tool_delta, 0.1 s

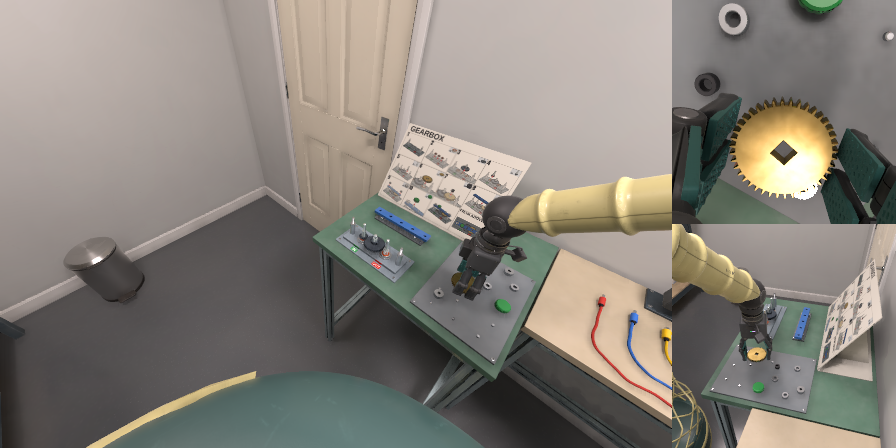R 348 575 389, 0 100 1, -46 1 -89, 68. Camera 641, 0 69 73, 100 0 0

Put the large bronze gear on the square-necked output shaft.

R449493477500500502490
